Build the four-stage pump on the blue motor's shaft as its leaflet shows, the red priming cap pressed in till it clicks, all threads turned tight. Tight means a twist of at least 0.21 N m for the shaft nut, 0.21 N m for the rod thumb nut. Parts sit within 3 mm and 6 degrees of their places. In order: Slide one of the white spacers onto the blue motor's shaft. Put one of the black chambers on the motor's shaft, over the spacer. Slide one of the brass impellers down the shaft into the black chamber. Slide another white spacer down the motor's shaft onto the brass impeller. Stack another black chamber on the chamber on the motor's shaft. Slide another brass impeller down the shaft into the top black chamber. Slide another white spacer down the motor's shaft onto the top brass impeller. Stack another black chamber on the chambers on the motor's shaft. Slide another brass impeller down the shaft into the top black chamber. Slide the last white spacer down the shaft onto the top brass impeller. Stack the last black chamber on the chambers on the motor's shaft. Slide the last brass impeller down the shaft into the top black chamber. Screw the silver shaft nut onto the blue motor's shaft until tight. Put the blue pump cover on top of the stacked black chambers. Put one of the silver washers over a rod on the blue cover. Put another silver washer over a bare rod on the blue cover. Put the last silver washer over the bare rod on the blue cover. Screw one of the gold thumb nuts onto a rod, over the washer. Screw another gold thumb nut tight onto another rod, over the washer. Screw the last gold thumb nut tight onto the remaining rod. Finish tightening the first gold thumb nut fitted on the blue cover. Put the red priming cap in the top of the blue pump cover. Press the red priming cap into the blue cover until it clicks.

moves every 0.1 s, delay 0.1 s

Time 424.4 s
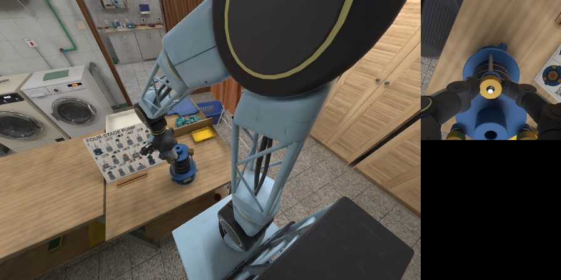C547 R449640352500600500423500564023t500476676i530606672m500521678r470599675e520503291

R503500502500530500500t500522491m500467484r500498501
R503500501500520500500t500508498i500499500m500488496r500501500
R502500500500510500500t500499500i500499501m500500501
R501500500m500501500r500502499
Rt500499500
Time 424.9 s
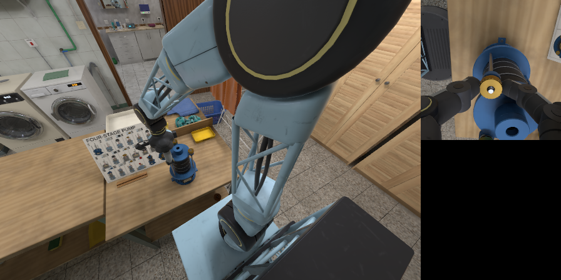C547 R449640352500600500454500589025t500475676i530606671m500523679r470597676e521503291

hold
Rt500498499m500501499
Rt500495499i500506496m500504499r500509495
Rt500494499i500510493m500505499r500517490
Rt500496500i500513490m500504500r500516490
R500494500t500497501i500510491m500503501r500516489
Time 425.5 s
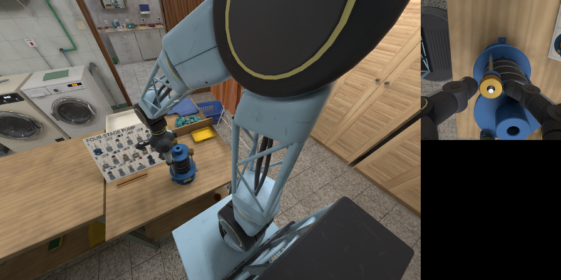C547 R449641352500600500455500589034t500470675i530611668m500527678r470605671e521503291

R500484500t500497501i500509493m500503501r500512491
R500471504500504500500i500508493m500502500r500509493
R501458512500511500500t500499500i500508493r500505496
R502456525500516500500i500505496
R503461539500519500500
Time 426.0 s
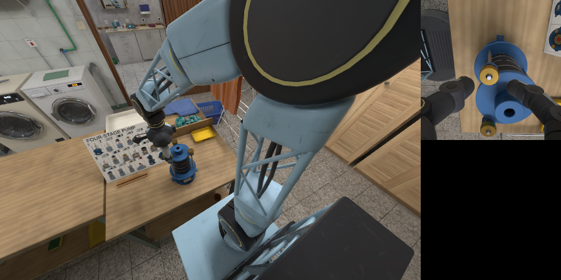C547 R450628355500600500463499593041t500466676i530623659m500531678r470624658e525503286

R503479549499520499500r500501499
R503498553499520499500
R503517546500519499500
R502531532501518500500r500502498
R501534518501514500500
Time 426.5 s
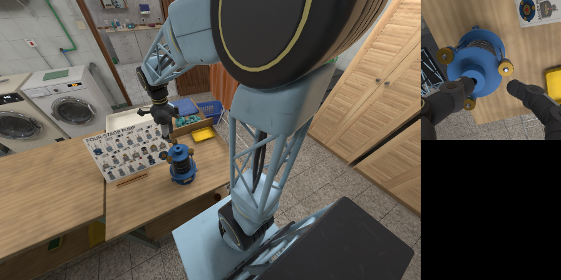C547 R451622375500600499493501600041t500467676i530625657m500531678r470623659e519504296

R501529508501510500500
R501518502501506500500
hold
R500502500
hold
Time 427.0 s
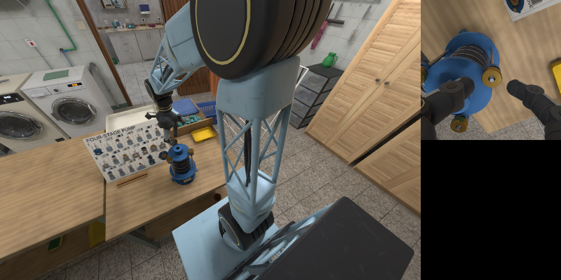C547 R451634380500600500509500600041t500467676i530625657m500531678r470623659e514505304

hold
R500506500
R500512500t500502500m500498500r500502498
R500516500t500505500m500495500
R500515500t500509500m500492500
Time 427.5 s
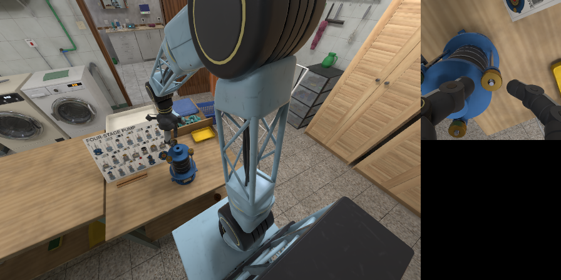C547 R451637381500600500509500600040t500467676i530625657m500530678r470622659e513505305

R500510500500502500500t500511500m500490500
R500504500500505500500t500511500m500489500
R500500500500509500500t500505498i500498502m500491497r500501499
R500500500501514500500t500514494i500494505m500475489r500499501
R500501500500520500500t500524488i500493506m500461479r500495504
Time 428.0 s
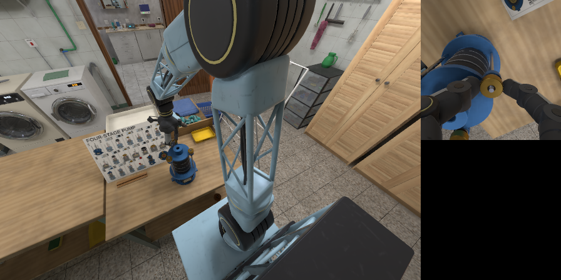C547 R451640381500600500518500598025t500475676i530624657m500523679r470621660e512506307

R500500499500526500500t500526487i500493506m500460478r500492506
R500499499500534500500t500528487i500492506m500458478r500491507
R500499499501539500500i500492506r500492506
R500499499501538500500t500527488i500492506r500492505
R500499499500534500500i500492505r500496503
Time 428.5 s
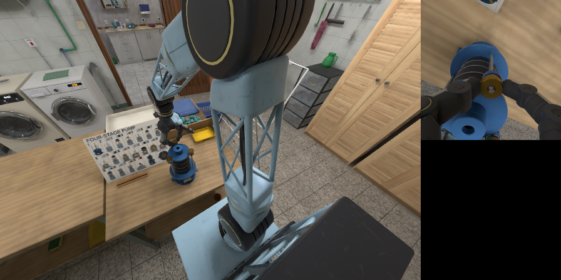C547 R451641380500600500566500575022t500477675i530613667m500522677r470611668e511506306

R500499499500532500500i500493504r500497502
R500499499500531500500i500497502r500496502
R500499499500531500500i500495503r500499501
R500499500500531500500i500495503r500499500
R500499500500532500500i500497501r500498501
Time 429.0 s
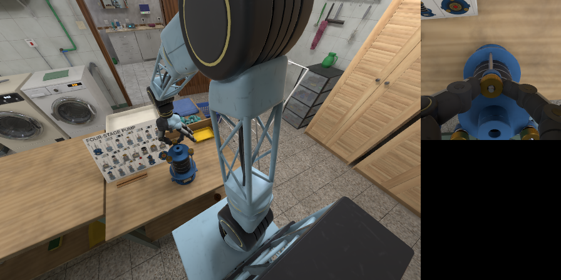C547 R451641380500600500596500530022t500477675i530604672m500522677r470606672e510506305

R500499500500530500500t500521492m500467485r500498501
R500499500500521500500t500507498i500502499m500488497r500501500
R500499500500510500500t500499500i500502499m500500501r500502499
Rm500501500
hold
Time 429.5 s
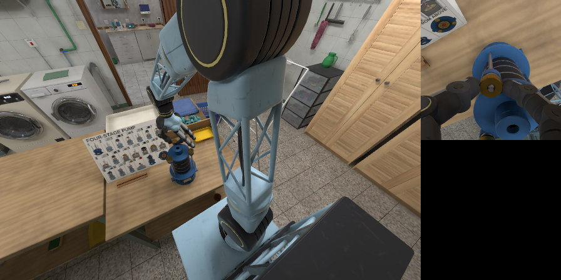C547 R451640380500600500600500495026t500475675i530604672m500524679r470606672e510506305

Rt500500499m500500499
Rt500498499m500501499r500503498
Rt500497499m500502499r500503498
Rt500497500
R500500500500491500500t500498500i500502499
R500500500500475500500t500499501i500511493r500514491
R500500500500461501500t500499501i500515490m500501501r500521485
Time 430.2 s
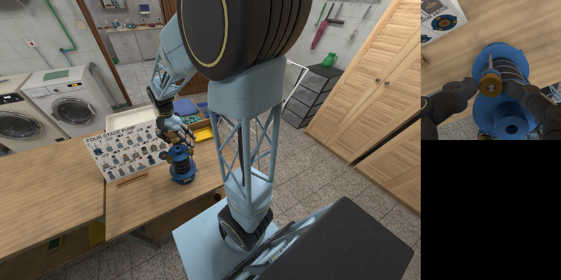C547 R451640380500600500600500502032t500472675i530605672m500527677r470601675e510506305

R500500500500456501500t500499501i500514490r500519486
R501500500500456500500i500510492r500510492
R501500500500456500500t500499500i500506495r500505496
R500500500499456500500i500505496r500505496
R500499501499456500500t500501500i500505496m500498500r500508493
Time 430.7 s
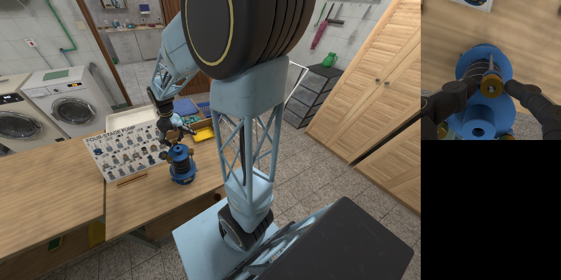C547 R451641380500600500565500576034t500470676i530622660m500528678r470619662e511506306

R500500501500457500500t500505500m500494500
R500500501500457500500t500508500m500491500
R500500500500467500500t500511501m500494500
Rt500501499m500495498r500502498
R500500500500501500500t500511495i500496503m500479491r500499501
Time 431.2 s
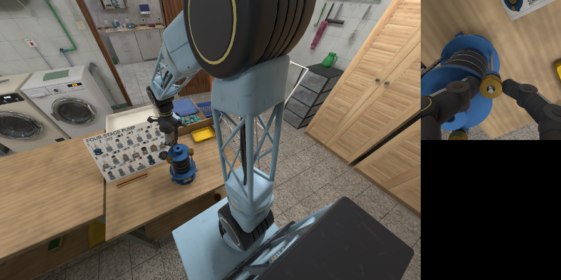C547 R451640381500600500511500599026t500475677i530625657m500524679r470623659e512506307

R501501500500511500500t500521490i500493506m500463482r500495504
R501500500500518500500t500527488i500493506m500457477r500492506
R501499499500523500500t500526488i500492506m500459478r500491507
R501499499500530500500t500527488i500492506m500458478r500492506
R500499499500537500500t500527488i500492506r500492505
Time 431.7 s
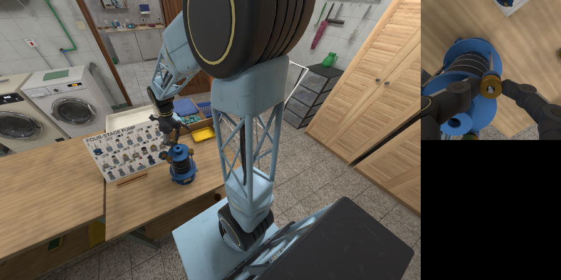C547 R451641381500600500536500593022t500476675i530616664m500521677r470614665e511506306

R499499499500540500500i500492505r500492505
R499499499500537500500i500492505r500493505
R500499499500534500500i500492505r500492505
R500499499500532500500i500492505r500495503
R500499499500532500500r500501499
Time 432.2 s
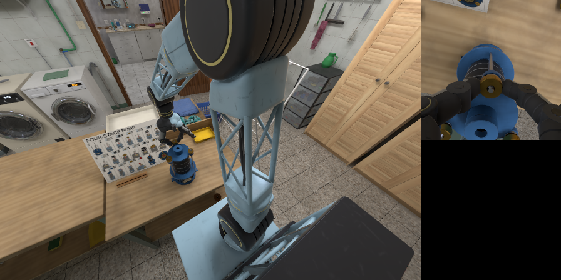C547 R451641380500600500584500554022t500476675i530604672m500522678r470603673e511506306

R499499499500532500500i500497502r500501499
R498500502500532500500i500499500r500499500
R498500503500532500500
R499499503501526500500t500514495m500477491r500499500
R499499506501515501500t500499500i500501500m500501500r500502499
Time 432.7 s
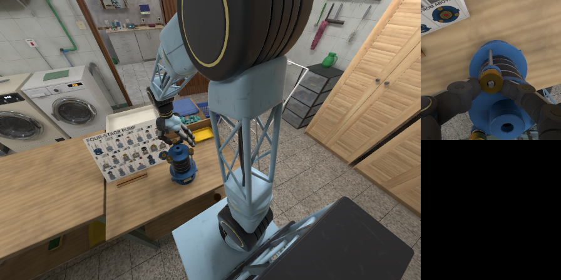C547 R451641379501600499600499503019t500477675i530599675m500520677r470601674e510506305

R500499506501506501500
Rt500499500m500501500
R500500502t500499500
Rt500499500m500500499
Rt500496500m500502500
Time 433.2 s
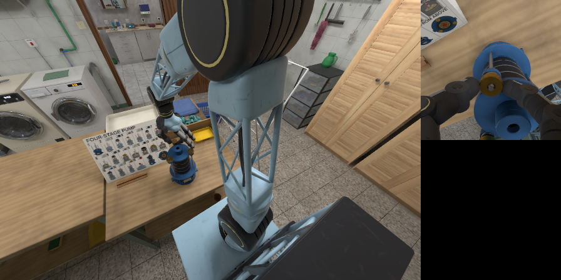C547 R451641380500600500600500494027t500474675i530600675m500524678r470603672e510506305

hold
R500500500500497500500m500502500
R500500500500483500500t500500499
R500500500500467500500t500501500i500501499r500502499
R501500500500458500500t500500501i500512493m500501500r500511493
R501500500499456500500t500499501i500513491m500501500r500515490
